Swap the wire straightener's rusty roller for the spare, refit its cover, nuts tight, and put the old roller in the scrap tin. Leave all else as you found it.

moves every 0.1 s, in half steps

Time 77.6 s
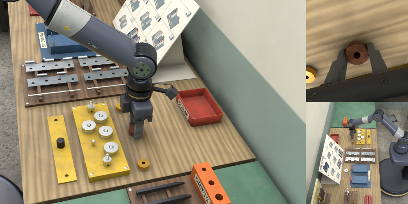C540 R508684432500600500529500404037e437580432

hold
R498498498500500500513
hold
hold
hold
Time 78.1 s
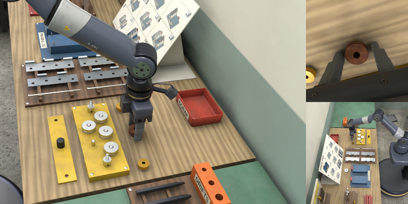C540 R508684431500600500529500404050e437580432

R500496500500500500508
R498480500
R496456501
R495428507500498500500
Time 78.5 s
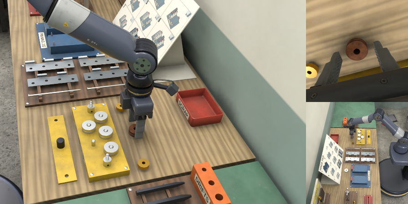C540 R508680432500600500529500404058e435578432

R493408519
R485426553500498500500
R478464591500496500500
R471488613
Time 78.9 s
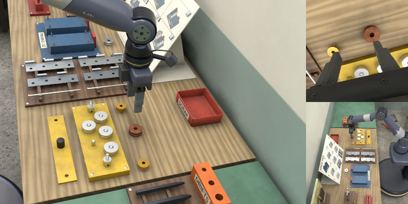C540 R505665443500600500531500405058e429570438

R469496613500498500500
R471498613502498500500
R471498613502496500500
R470498615
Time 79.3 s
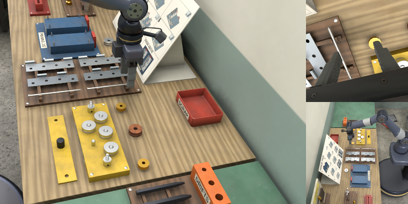C540 R498665469500600500533500406058e425568450

R469498611500498500500
R471500613500498500500
R471500613502496500500
R469498613
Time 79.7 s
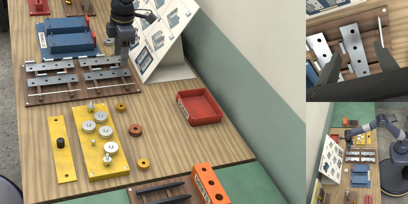C540 R492665494500600500535499406058e423570462

R471498611500498500500
R471498613500498500500
R471498613502496500500
R471498613
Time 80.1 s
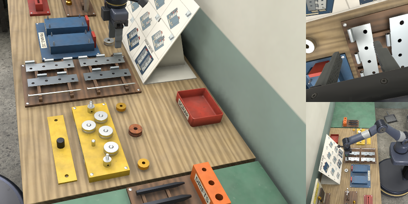C540 R485665519501600499537499407058e421575474

R469500613
R472514605500496500500
R474530596
R485544562502498500500
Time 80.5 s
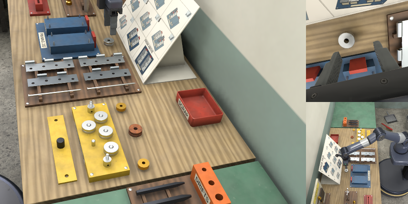C540 R479669543500600499539499408058e420587488

R492548526502498500500
R498532502502498500500
R500510498
R499500496
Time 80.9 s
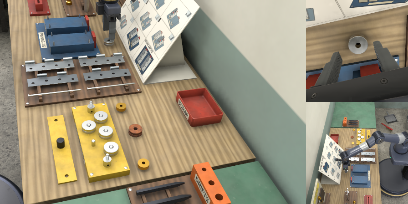C540 R478676547500600500540499408058e420591490

hold
hold
R499512496
R501530496
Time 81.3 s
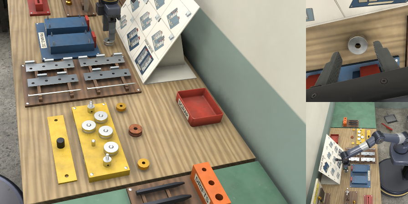C540 R478677546500600500540500408058e420592490

R501538496
R500534498500500500460
R497520496500500500460
R498506498502500500460
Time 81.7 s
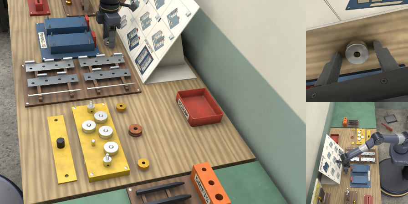C540 R478685546500600499540499408058e422595491

hold
hold
hold
R500498498500500500460
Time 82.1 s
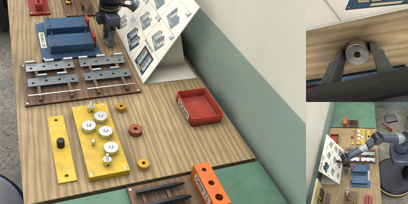C540 R478684546500600500540500408042e422595491

R500498498500500500460
R500498498500500500490
R500498498500500500490
R500498498500500500490
hold
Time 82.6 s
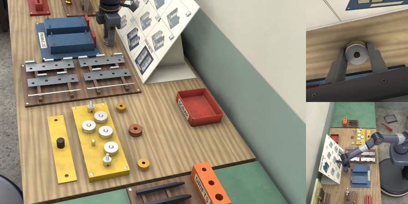C540 R479684546500600500540500408037e422595491

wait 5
R499498496
hold
hold
hold
R497468496
R499436494
R499410482500502500500
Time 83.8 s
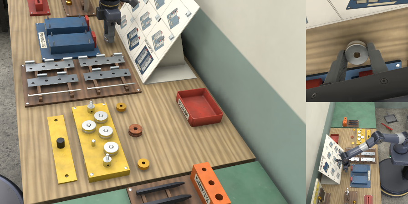C540 R479678546500600500540500408037e421592490

R499406462500504500500
R499432427
R499472394500502500500
R501492378
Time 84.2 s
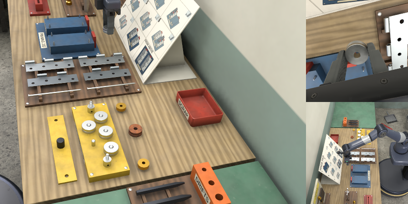C540 R479665531500600500538500407037e418576480

R501496378500504500500
R499496378
R499496378498502500500
R499496378498502500500
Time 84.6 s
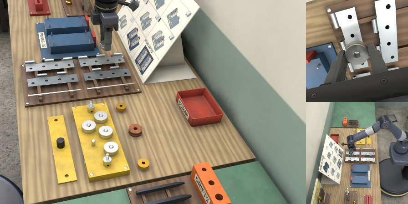C540 R479664504500600500536500407037e416565466

R501498378
R500498376500504500500
R499498378
R499498378
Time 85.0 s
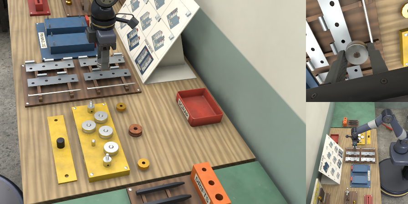C540 R480664477500600501534500406037e414559452

R501498380498502500500
R501498378498504500500
R501496378500504500500
R499498378
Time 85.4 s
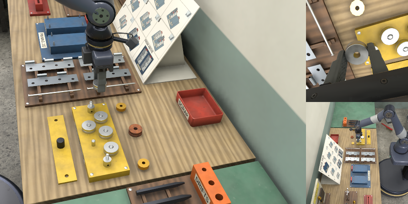C540 R481664451500600501532501405037e413556440

R501498378498502500500
R501498380498504500500
R499500382
R499514392500502500500
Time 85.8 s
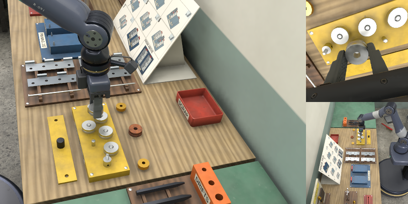C540 R481665424500600500530500405037e413556429

R501530413500502500500
R499540449498502500500
R499540482
R500524498
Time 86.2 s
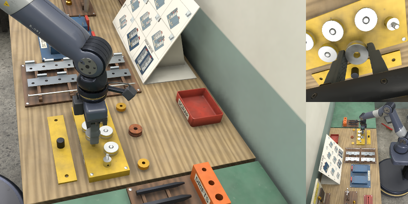C540 R481673412500600500529500404037e417560423

hold
hold
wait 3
R498498502
hold
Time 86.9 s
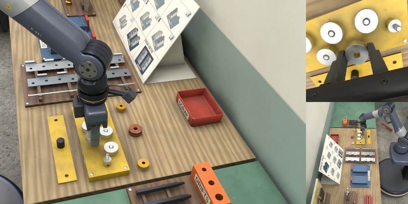C540 R481674412500600500529500404037e418560423

hold
hold
R498500500
R498502500
R498504500
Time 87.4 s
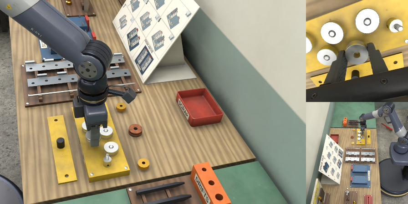C540 R481674412500600500529500404037e418560423

R498508500
R498510500
R498508500
R498508500
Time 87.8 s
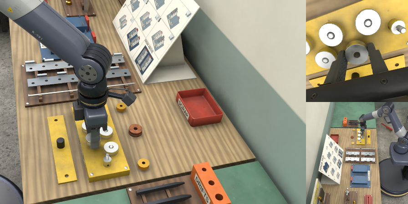C540 R481676412500600500529500404037e419561423

R498510500
R498510500
R498510500
R498510500
